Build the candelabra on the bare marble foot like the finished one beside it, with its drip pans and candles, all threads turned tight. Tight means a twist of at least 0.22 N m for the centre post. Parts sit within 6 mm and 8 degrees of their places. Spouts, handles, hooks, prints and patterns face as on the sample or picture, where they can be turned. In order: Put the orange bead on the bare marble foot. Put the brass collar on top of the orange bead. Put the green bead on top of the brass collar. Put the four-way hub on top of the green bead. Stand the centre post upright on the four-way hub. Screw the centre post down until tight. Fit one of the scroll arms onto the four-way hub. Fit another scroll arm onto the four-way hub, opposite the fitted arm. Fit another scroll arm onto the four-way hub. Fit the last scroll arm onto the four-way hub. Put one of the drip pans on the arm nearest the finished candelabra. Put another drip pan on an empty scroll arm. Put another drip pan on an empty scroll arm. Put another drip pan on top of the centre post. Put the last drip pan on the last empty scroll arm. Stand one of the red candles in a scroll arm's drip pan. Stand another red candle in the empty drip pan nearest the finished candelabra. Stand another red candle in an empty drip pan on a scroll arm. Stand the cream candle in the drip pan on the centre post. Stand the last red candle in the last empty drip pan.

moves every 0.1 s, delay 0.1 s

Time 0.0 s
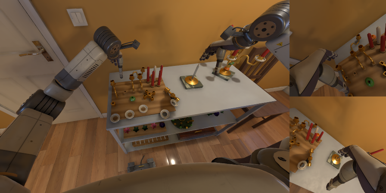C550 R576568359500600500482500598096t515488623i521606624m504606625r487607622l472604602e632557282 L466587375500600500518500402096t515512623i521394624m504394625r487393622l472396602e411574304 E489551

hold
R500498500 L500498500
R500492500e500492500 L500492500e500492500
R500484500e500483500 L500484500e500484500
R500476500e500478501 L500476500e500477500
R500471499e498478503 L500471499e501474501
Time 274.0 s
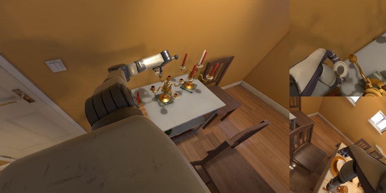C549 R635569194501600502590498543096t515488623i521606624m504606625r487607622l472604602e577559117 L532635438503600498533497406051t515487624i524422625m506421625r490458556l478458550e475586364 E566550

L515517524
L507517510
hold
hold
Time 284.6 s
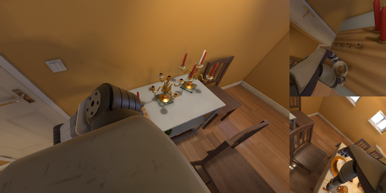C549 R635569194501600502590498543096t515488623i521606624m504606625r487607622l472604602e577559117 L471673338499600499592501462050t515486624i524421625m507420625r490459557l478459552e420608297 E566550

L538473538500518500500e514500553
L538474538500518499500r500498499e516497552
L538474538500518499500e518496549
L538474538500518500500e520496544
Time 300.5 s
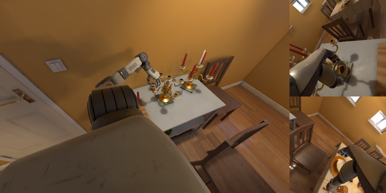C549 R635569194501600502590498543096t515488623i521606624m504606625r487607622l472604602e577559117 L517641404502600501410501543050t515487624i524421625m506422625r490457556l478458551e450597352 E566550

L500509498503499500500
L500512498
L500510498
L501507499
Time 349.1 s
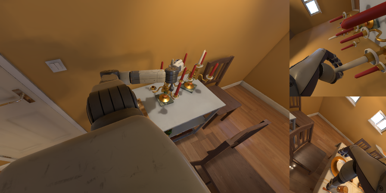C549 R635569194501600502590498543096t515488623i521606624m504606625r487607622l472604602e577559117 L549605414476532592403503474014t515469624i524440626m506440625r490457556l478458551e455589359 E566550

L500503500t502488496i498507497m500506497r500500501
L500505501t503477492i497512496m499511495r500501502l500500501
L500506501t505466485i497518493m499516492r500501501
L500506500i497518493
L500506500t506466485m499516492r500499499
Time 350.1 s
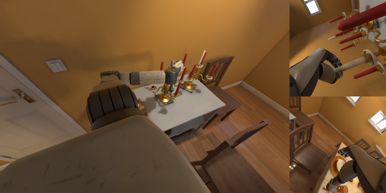C549 R635570194501600502590498543096t515488623i521606624m504606625r487607622l472604602e577559117 L549606414477532592403503474011t514468624i523441626m505441625r490457556l478459551e455590358 E566550

L500515501
L500520501
L500520501
L500516501
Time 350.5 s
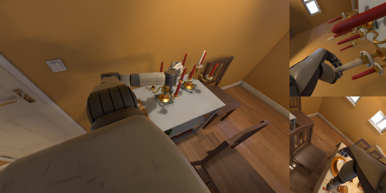C549 R635570194501600502590498543096t515488623i521606624m504606625r487607622l472604602e577559117 L549611414477532592403503474011t513467624i523441626m505441625r490457556l478459551e455592357 E566550

hold
hold
L499504502t506474490i498514495m500512494
L499501502t502491497i499505498m500504498
L499500502t500501500i500499500m500499500
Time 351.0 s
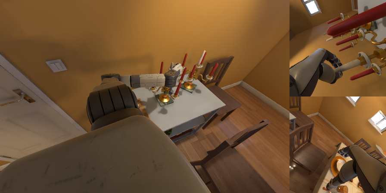C549 R635570194501600502590498543096t515488623i521606624m504606625r487607622l472604602e577559117 L549611414477532592403503474012t513468624i523441626m506440625r490457556l478459551e455592357 E566550

Lt499503500i500497500m500497500
Lt500504500i500495500m500495500
Lt501508500i500490500m500490500r500502503l501501504
Lt502506500m500493500r500501503l501501503
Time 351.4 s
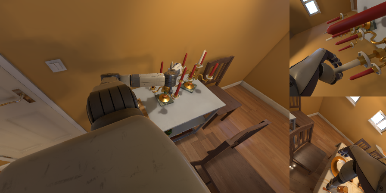C549 R635569194501600502590498543096t515488623i521606624m504606625r487607622l472604602e577559117 L549611414476533591403503474020t513472624i523437626m505436625r490457556l478459551e455592357 E566550

Lt502503500i500495500m501496500r500502507l501502506
Lr500500504l500501503
Lr500500504l500500503
L501498499t500499500i500501500r500501504l500500503
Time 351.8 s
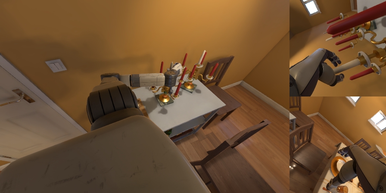C549 R635569194501600502590498543096t515488623i521606624m504606625r487607622l472604602e577559117 L549611414476533592403503474031t515476624i523430626m506431625r490459563l478461557e455592357 E566550

L503487491t501494499i500504499m500502499r500501502l501500502
L503476482t500500501i500501500m499500500r500501502l501501502
L494478476500498500500t500494499i500504499m500503499r500500499l501500500
L482491476500495501500t500502500i500499500m500499500r500500501l500500501e491495499
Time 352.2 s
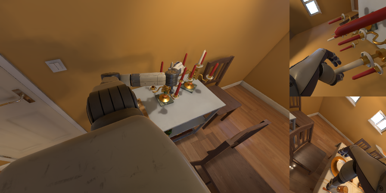C549 R635569194501600502590498543096t515488623i521606624m504606625r487607622l472604602e577559117 L550605410477533592403503474027t515474624i523432625m506431625r490460566l479461559e455591357 E566550

L468511481500492501500t500501500m500500501e482498494
L460526488501490501500e477501489
L456535492500489501500e475505485
L456537492500489501500e475506483
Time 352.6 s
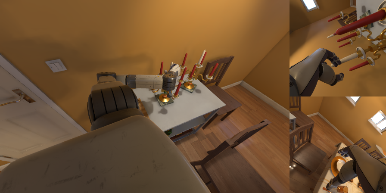C549 R635569194501600502590498543096t515488623i521606624m504606625r487607622l472604602e577558117 L537611403467532589407502464028t515475624i523432625m506431626r490460566l479461560e447591354 E566550

L456536491500489501500e476507482
L456536491501490501500e477507481
L456536492501490501500e478507480
L456537492500490501500e480507480
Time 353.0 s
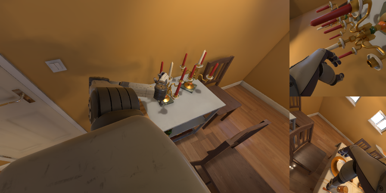C549 R635569194501600502590498543096t515488623i521606624m504606625r487607622l472604602e577559117 L519625399454531583412501452028t515475624i523432625m506432626r490460566l479461560e438593347 E566550

L456536492500489501500e482507479
L456536492500489501500e483507479
L456536492500490501500e484507479
L455537492500490501500e485507479
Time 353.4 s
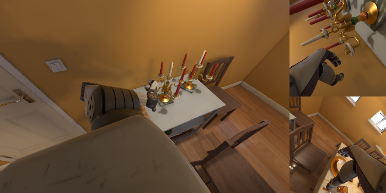C549 R635570194501600502590498543096t515488623i521606624m504606625r487607622l472604602e577559117 L501639396443531576420501440028t515475624i523432625m506432626r490460566l479461560e431596338 E566550

L456536492500490500500e487507479
L457536492500489500500e490508479
L457536492500490501500e491508480
L457535492500490501500e493508481
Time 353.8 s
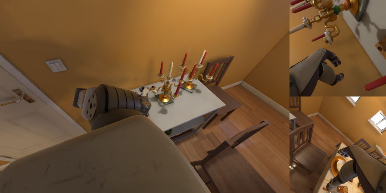C549 R635569194501600502590498543096t515488623i521606624m504606625r487607622l472604602e577559117 L484653393433530567429500429028t515475624i523432625m506432626r490460566l479461560e426599330 E566550

L463530493500492501500
L471523495500493500500
L483514497
L493506499500498500500
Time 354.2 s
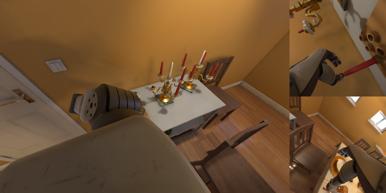C549 R635570194501600502590498543096t515488623i521606624m504606625r487607622l472604602e577559117 L469664390426530560437500422028t515475624i523432625m506432626r490460566l479461560e424601325 E566550

hold
hold
L496508504
L491516507
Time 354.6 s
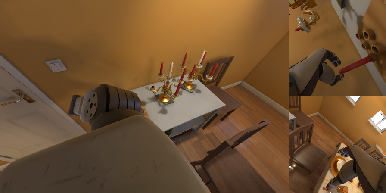C549 R635570194501600502590498543096t515488623i521606624m504606625r487607622l472604602e577559117 L469665390425530559438500422028t515475624i523432625m506432626r490460566l479461560e424601325 E566550

L489521509
L490520508
L492516507500500500500
L493512506
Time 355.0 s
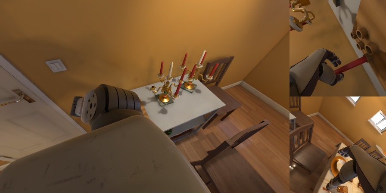C549 R635570194501600502590498543096t515488623i521606624m504606625r487607622l472604602e577559117 L465673393425529559438500422028t515475624i523432625m506432626r490460566l479461560e426603324 E566550

L496507504
hold
hold
hold
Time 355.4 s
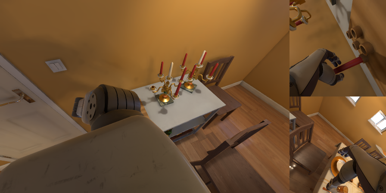C549 R635570194501600502590498543096t515488623i521606624m504606625r487607622l472604602e577559117 L463675395425529559438500422028t515475624i523432625m506432626r490460566l479461560e427604324 E566550

Lt500495500i500504500m500506500
hold
Li500504500m500506499
Lt500496500i500504500m500506499
Li500504500m500505500
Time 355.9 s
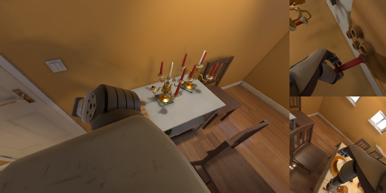C549 R635570194501600502590498543096t515488623i521606624m504606625r487607622l472604602e577559117 L463675395425529559438500422017t515470624i523436625m506439625r490460566l479461560e427604324 E566550

Lt500501500i500504500m501500500
Li500504500m500499500
hold
Lt500493498i500501499m500504499r500500499l500500499
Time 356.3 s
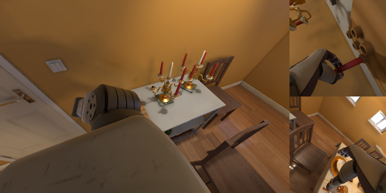C549 R635570194501600502590498543096t515488623i521606624m504606625r487607622l472604602e577559117 L463675395425529559438500422017t515472625i524440626m506439625r490460566l479461560e427604324 E566550

Lt501488497i500502499m500506498r500500497l500500497
L500495500l501500497
L500487500t501491498i499503499r500500497
L501476500r500500497l501499497e491485508
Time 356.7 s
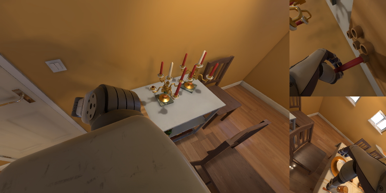C549 R635570194501600502590498543096t515488623i521606624m504606625r487607622l472604602e577559117 L463673395425529559438500422014t515469624i524439625m506440625r490460563l479461557e426603324 E566550

L504469500
L513464502r500500497l500500498
L527461505t500492498i500504499r500500497l500500498
L538460507500500499500
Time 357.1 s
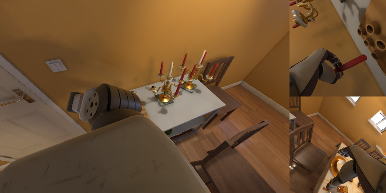C549 R635569194501600502590498543096t515488623i521606624m504606625r487607622l472604602e578559117 L468660395425529559438500422014t515469624i523439625m506440625r491460560l479460554e423597328 E566550

L543460507r499499497l500499498e514501518
L542460507500500499500
L542459507500501499500
L542460507r500499499l500499499
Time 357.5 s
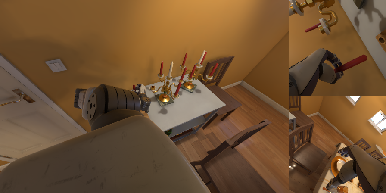C549 R635569194501600502590498543096t515488623i521606624m504606625r487607622l472604602e577559117 L485644398426531560437501422014t515469624i524440625m506440625r490459557l479459552e429598335 E566550

L542459507500500499500
L542460507500500499500e529505521
L542460508500500498500r500499499e531504522
L542460507
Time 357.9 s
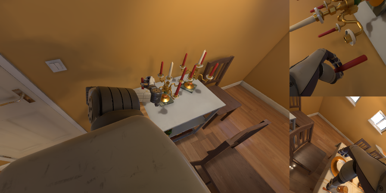C549 R635569194501600502590498543096t515488623i521606624m504606625r487607622l472604602e577558117 L503626401427533560437502422014t515469624i524440625m506440625r490458556l478458551e440600343 E566550

L541461507500500499500
L536471506500501499500
L527489505
L516503502
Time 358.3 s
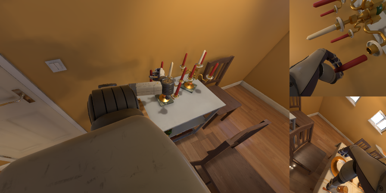C549 R635569194501600502590498543096t515488623i521606624m504606625r487607622l472604602e577559117 L515617403427533560437502423014t515469624i524440625m506440625r490458556l478458551e453603348 E566550

hold
hold
hold
hold
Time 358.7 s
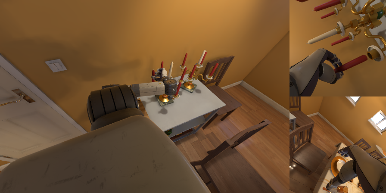C549 R635569194501600502590498543096t515488623i521606624m504606625r487607622l472604602e577559117 L517618403428533560437502423014t515469624i524440625m506440625r490458556l478458551e455604348 E566550

L502505501500500502500
L503510502499500503500
L503512501499500503500
L501510500
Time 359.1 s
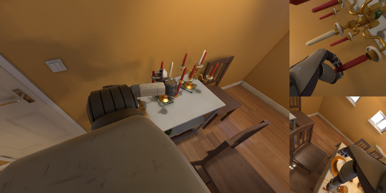C549 R635569194501600502590498543096t515488623i521606624m504606625r487607622l472604602e577559117 L518621404427532560437500423014t515469624i524440625m506440625r490458556l478458551e456605348 E566550

L500507500
hold
hold
hold
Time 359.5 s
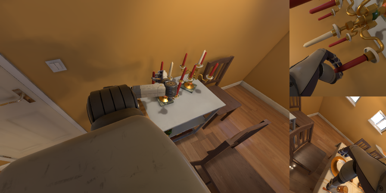C549 R635569194501600502590498543096t515488623i521606624m504606625r487607622l472604602e578559117 L518622404427531560437500423014t514469624i524440625m506440625r490458556l478458551e457605348 E566550

Lt503492498r500499500
L500498500
L500492500
L500490500
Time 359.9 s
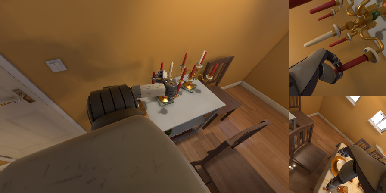C549 R635569194501600502590498543096t515488623i521606624m504606625r487607622l472604602e577559117 L518621403427532560437500423014t515469624i524440625m506441625r490457556l478458551e456605347 E566550

hold
L500497500
L500499500
hold
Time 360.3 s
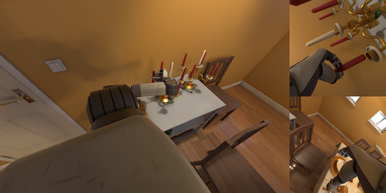C549 R635569194501600502590498543096t515488623i521606624m504606625r487607622l472604602e577559117 L518619404426532560437500423014t516469624i524440625m506441625r490457556l478458551e456604348 E566550

L500500500499500500500
L500501501495500501500
L500502501491500501500
L500502501492500500500
hold
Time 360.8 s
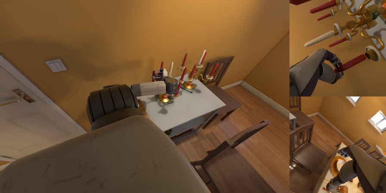C549 R635569194501600502590498543096t515488623i521606624m504606625r487607622l472604602e577559117 L518620404426535557437493423014t516469624i524440625m506441625r490457556l478458551e457604348 E566550

hold
hold
L501504499
L501508498e500500499
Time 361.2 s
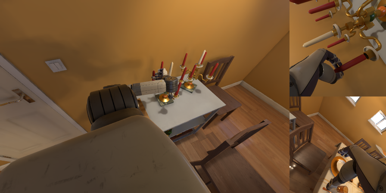C549 R635569194501600502590498543096t515488623i521606624m504606625r487607622l472604602e577559117 L518620404426537557437492423014t516469624i524440625m506441625r490457556l478458551e457605348 E566550

L501508498
hold
hold
hold
hold
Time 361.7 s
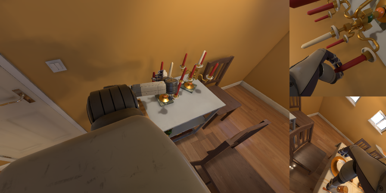C549 R635570194501600502590498543096t515488623i521606624m504606625r487607622l472604602e577559117 L518623403426537557437492423014t515469624i524440625m506441625r490457556l478458551e457605348 E566550

L500503500t502483495i498508497m499508496r500500501
L500505500t504472489i497514494m499513493l500500501
L500506500t505466485i497516493m499516492
L500506500r499500499l501500500
Ll500500499
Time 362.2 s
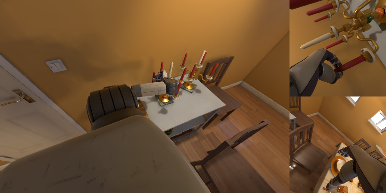C549 R635570194501600502590498543096t515488623i521606624m504606625r487607622l472604602e577559117 L518624403426537557437493423011t514468624i523441624m506442624r490457557l478458552e457605348 E566550

L499504501
hold
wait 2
L500509501
L500515501
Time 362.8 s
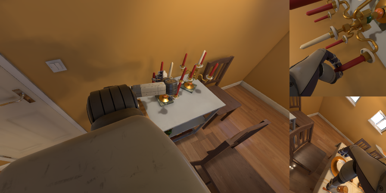C549 R635570194501600502590498543096t515488623i521606624m504606625r487607622l472604602e577559117 L518624403427537557437493423011t514468624i523441624m506442625r489457556l478458551e457606348 E566550

L500519500
L499519500
L499516501
hold
